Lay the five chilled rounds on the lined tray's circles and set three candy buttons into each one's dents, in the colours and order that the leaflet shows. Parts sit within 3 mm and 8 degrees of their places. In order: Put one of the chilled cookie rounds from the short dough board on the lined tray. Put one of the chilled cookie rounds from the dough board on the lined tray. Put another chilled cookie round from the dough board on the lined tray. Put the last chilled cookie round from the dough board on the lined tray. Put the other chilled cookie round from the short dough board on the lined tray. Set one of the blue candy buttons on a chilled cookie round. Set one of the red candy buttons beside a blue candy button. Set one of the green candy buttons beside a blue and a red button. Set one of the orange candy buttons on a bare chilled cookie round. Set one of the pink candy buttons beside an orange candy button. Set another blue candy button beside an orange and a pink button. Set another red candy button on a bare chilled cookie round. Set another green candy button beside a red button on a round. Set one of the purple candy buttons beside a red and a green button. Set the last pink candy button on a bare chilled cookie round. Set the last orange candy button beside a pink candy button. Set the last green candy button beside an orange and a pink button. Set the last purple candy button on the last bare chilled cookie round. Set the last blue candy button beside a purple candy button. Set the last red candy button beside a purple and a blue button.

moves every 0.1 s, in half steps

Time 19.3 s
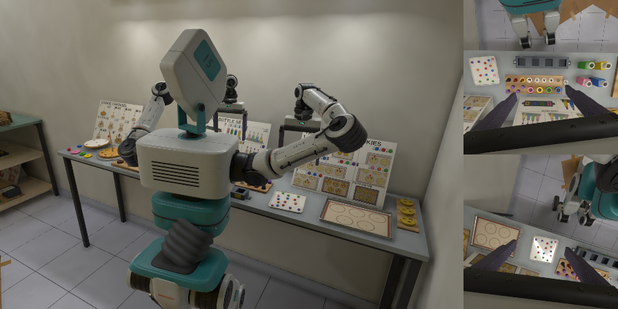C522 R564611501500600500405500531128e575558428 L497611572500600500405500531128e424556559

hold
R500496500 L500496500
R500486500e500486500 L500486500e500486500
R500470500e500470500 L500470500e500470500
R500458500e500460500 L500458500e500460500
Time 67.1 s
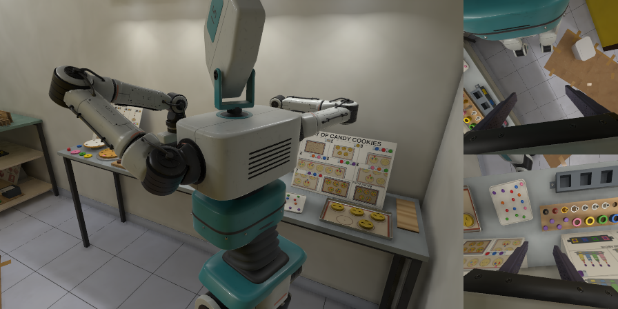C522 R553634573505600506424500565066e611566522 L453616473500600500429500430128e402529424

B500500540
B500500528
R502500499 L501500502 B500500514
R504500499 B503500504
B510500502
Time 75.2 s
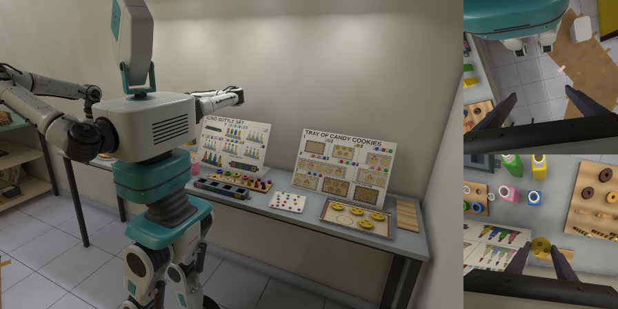C522 R439642639503600508411499546054e505567604 L366616517500600500447500415128e328529456

R560468433
R562476449
R558484466
R542482482
R526480495
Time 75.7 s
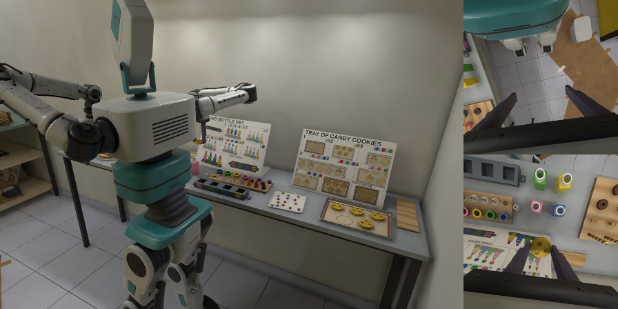C522 R454636627503600508411499546054e519561589 L366616517500600500447500415128e328529455

R511486500
hold
hold
R500500500
B499500499
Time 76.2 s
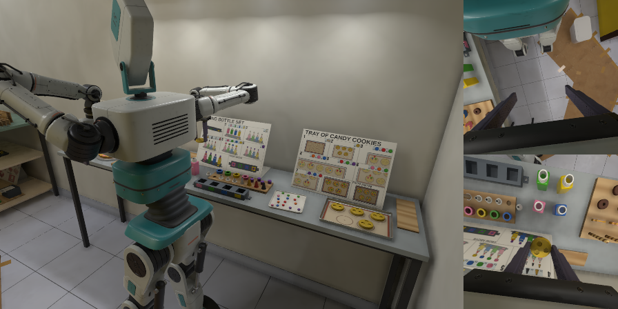C522 R456634627504600507411500546054e519560588 L366616517500600500447500415128e328529455

B495500493
B488500481
R504500499 B479501467
B470501455
B463502444
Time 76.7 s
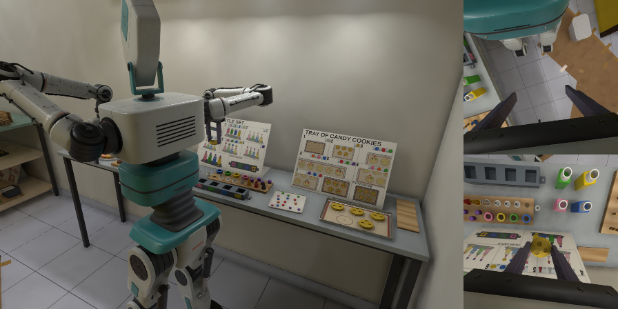C522 R480634618505600506417500556054e535560574 L378616519500600500437500422128e332529461

R504498499 L503500501 B458502436
B455503430
R502500499 B453503427
B452503426
B453503428
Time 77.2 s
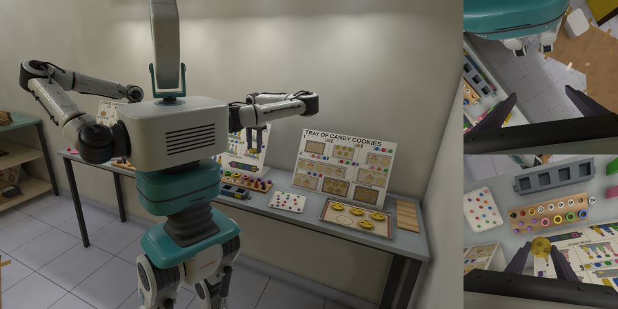C522 R534634584506600505435500576054e574560528 L409616517500600500419500442128e348529473

B456503432
B461503439
B468502449
L498500501 B475501460
R497500503 L498500501 B482500472
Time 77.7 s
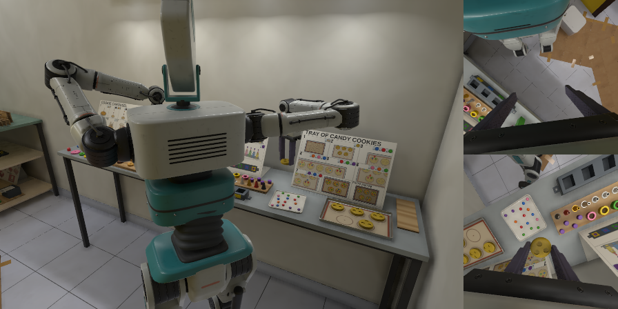C522 R564634553507600504451499587054e596560485 L429616510500600500409500458128e363529479

R497500503 B491500486
R497500503 L496500501 B498500493
B501500486
B501500471
R504500499 L504500499 B500500456
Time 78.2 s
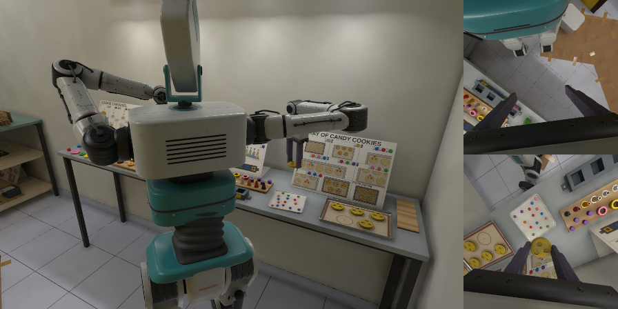C522 R572634545507600503457500590054e599560475 L434616511500600500407500464128e366529484

R503500497 B499500444
R501500497 B499500435
B500500430
L502500499 B500500428
B500500429
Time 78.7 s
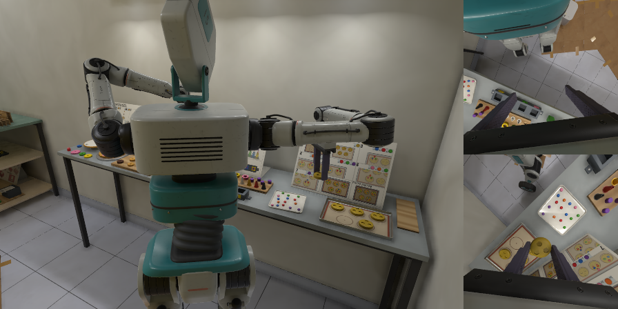C522 R595634513508600502483500598054e602560442 L454616518500600500400500491128e379529508

B500500434
B500500442
B500500452
L498500501 B500500464
B500500478
